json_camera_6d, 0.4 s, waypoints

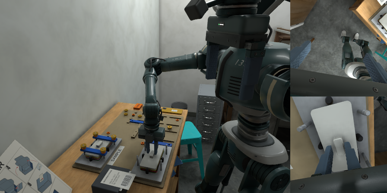R 32 250 887, 3 93 38, 95 9 -29, 25. L 159 -29 378, 3 92 39, -18 -37 91, 110. Base. Camera 649, -3 -92 -39
{"right": {"position": [0.032, 0.250, 0.887], "rotation": [0.306, -0.369, 0.878, 0.952, 0.090, -0.294], "gripper": 0.025}, "left": {"position": [0.159, -0.029, 0.378], "rotation": [-0.983, 0.097, -0.157, -0.182, -0.374, 0.909], "gripper": 0.110}, "base": [0.000, 0.000, 0.000]}

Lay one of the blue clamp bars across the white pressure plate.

{"right": {"position": [0.006, 0.175, 0.981], "rotation": [-0.134, -0.380, 0.915, 0.990, -0.082, 0.111], "gripper": 0.034}, "left": {"position": [0.159, -0.029, 0.378], "rotation": [-0.983, 0.097, -0.157, -0.182, -0.374, 0.909], "gripper": 0.110}, "base": [0.000, 0.000, 0.000]}
